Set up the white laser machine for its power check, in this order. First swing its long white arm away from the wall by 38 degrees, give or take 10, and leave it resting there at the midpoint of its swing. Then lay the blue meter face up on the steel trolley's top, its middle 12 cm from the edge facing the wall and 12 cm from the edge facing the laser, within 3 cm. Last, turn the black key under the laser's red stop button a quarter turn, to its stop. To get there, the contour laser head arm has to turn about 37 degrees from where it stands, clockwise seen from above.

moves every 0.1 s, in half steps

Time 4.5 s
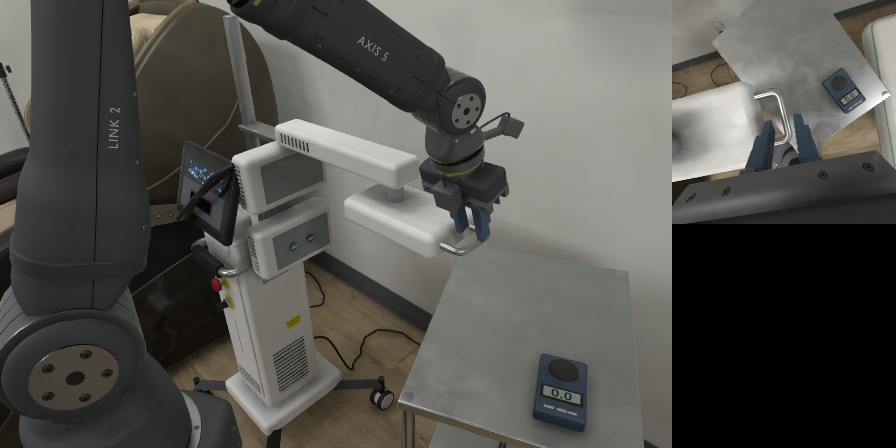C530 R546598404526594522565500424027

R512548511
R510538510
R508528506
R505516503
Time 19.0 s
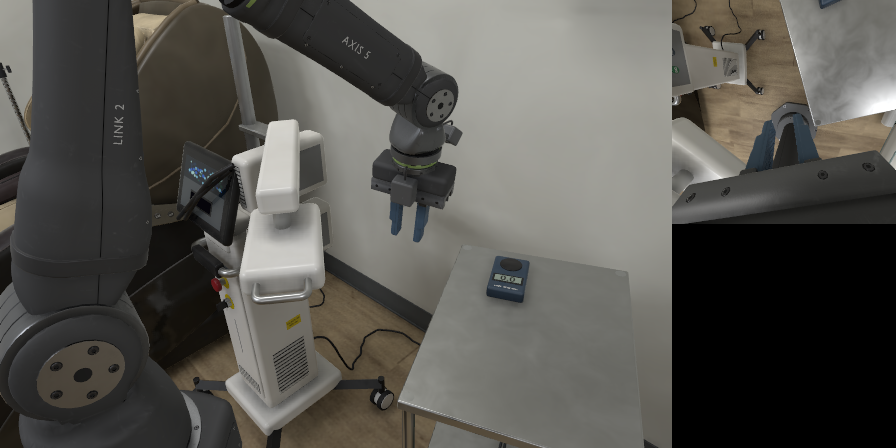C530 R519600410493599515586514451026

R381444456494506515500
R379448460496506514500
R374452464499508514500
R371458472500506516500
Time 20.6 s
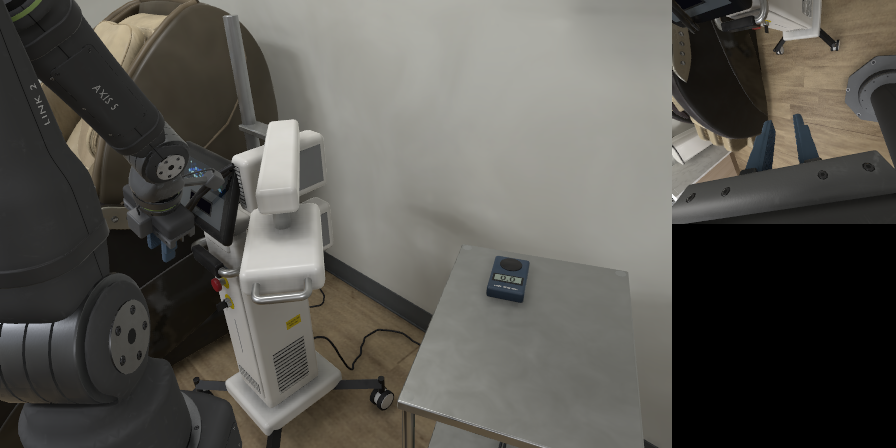C530 R417609423471589535572544446026

R437588581511514478500
R445590584511514473500
R449596586512514467500
R456598585512514461500
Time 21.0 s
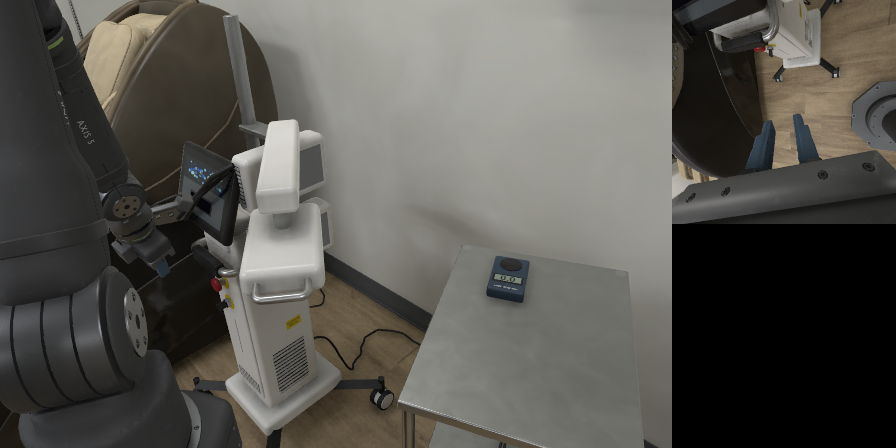C530 R407627438491590543574535442026

R458596584512512459500
R459600583514512457500
R461598579517512458500
R461600582518514456500
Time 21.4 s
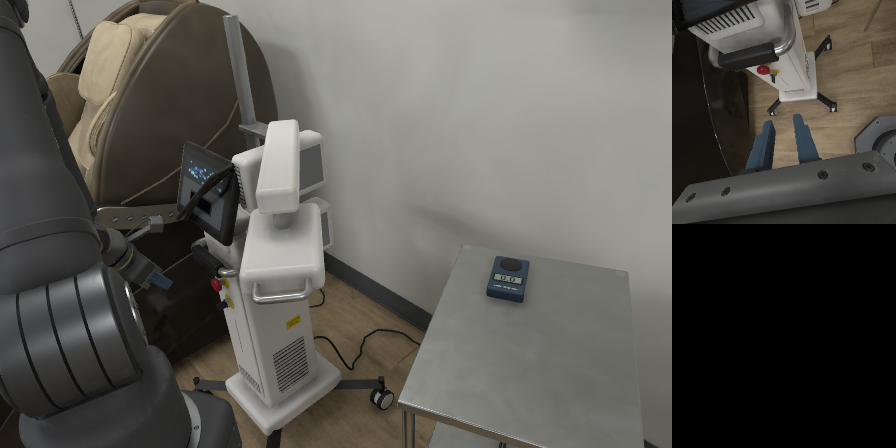C530 R397650457526581552576516437026

R463600580520514455500
R466602578520516458500
R470602574519518461500
R481598565517516468500
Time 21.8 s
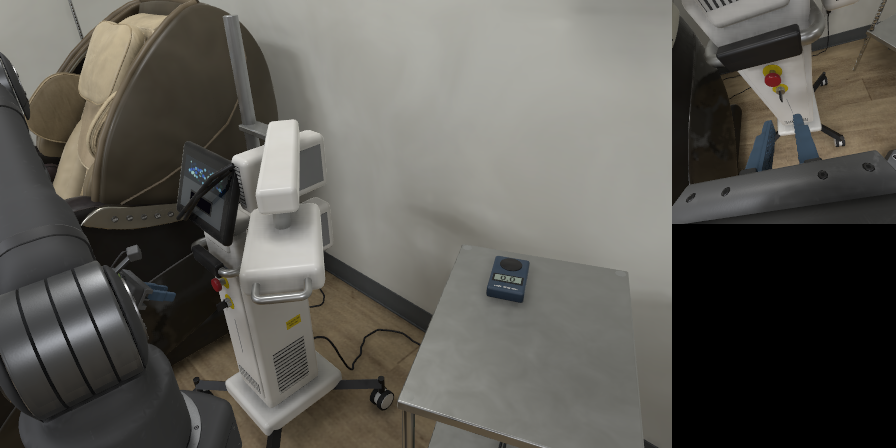C530 R391668472552564557571504430026

R494588552514514476500
R504576543510510481500
R512564534508506488500
R516550526503504495500
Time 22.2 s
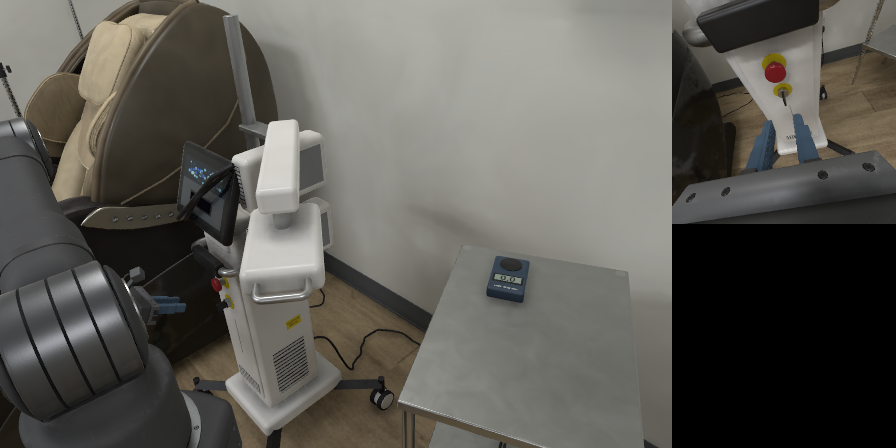C530 R392686482565551556565500424026

R514534517502502499500
R509518508
hold
hold
hold
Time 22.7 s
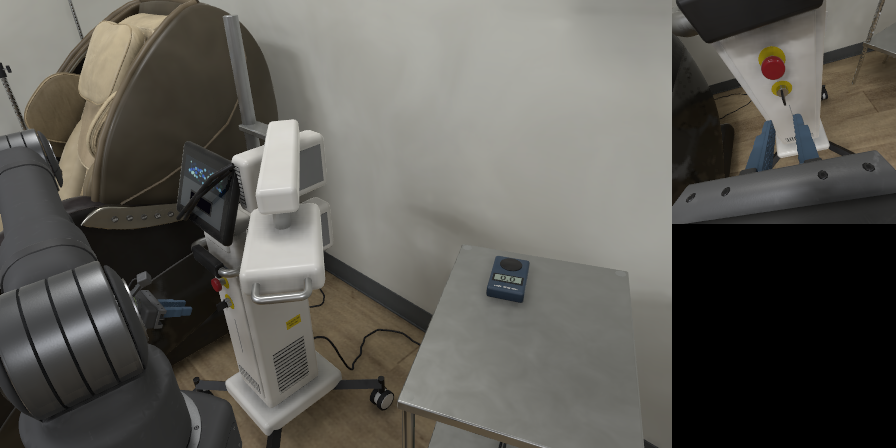C530 R393689484566550556565500424026

R512510511
R528520524
R540528532
R543532537
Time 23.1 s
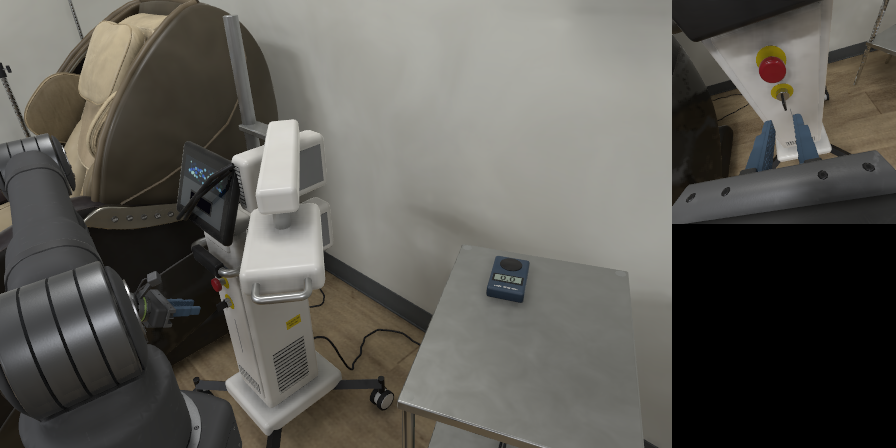C530 R398693488566550556565500424026

R543532537
R542532535
R534526529
R528522524
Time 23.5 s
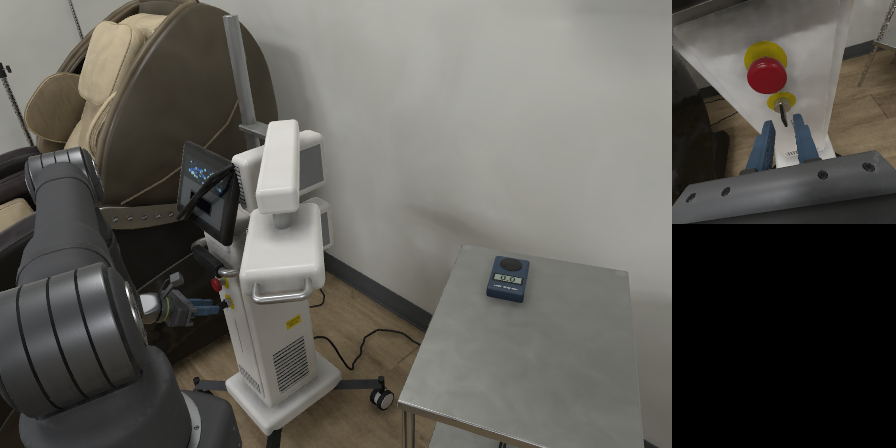C530 R407700496566550556565500424026

R522516518
R516512513
R509506508
hold
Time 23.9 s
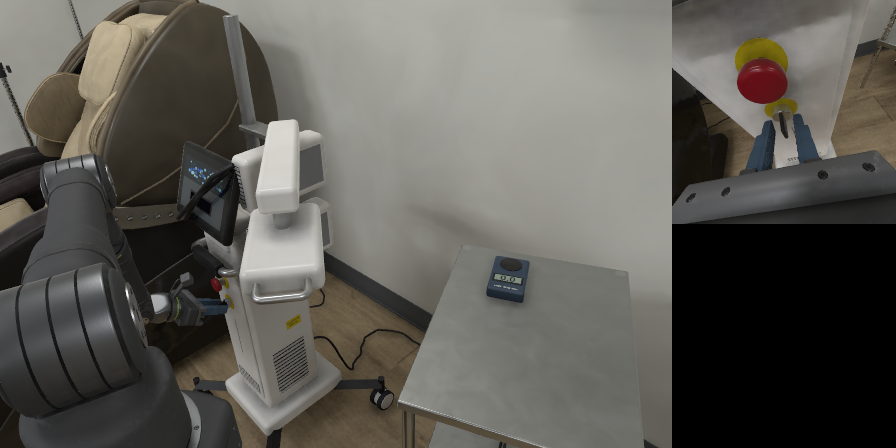C530 R411702499566550556565500424026

hold
R499500498500500500474
hold
hold
hold
